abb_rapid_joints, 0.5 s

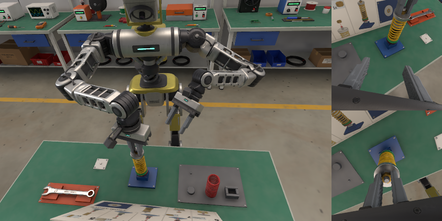R joints 85 9 -76 68 -100 100 77, 516 -22 192, 0 0 -100, -33 -94 0, 16. L joints 41 58 -45 136 -122 63 21, 410 114 195, 51 -52 -68, -72 -70 0, 62. Torso joints 421. Base. Camera 917 106 740, -74 -3 -67, 0 100 -5
T_ROB_R: MoveAbsJ [84.7,9.3,-75.8,68.0,-99.7,100.3,76.6], vmax, fine, tool0;
T_ROB_R: g_MoveTo 16.1;
T_ROB_L: MoveAbsJ [41.5,58.0,-45.0,136.0,-122.2,63.2,21.4], vmax, fine, tool0;
T_ROB_L: g_MoveTo 61.8;
Set_torso [421.1];
Set_base [0.0,0.0,0.0];

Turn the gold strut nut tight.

T_ROB_R: MoveAbsJ [83.3,8.6,-73.4,67.8,-102.1,102.0,140.2], vmax, fine, tool0;
T_ROB_R: g_MoveTo 0.1;
T_ROB_L: MoveAbsJ [41.3,58.1,-45.1,135.9,-122.3,63.1,21.4], vmax, fine, tool0;
Set_base [-0.1,0.0,0.0];
